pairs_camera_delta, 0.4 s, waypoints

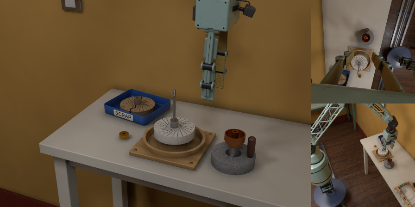R 151 -48 1101, 0 90 44, -41 40 -82, 76. Camera 661, -1 -90 -44

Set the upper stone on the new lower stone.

position x=+58 y=+64 z=-5 rotation rx=-0.2 ry=+0.3 rz=-0.6
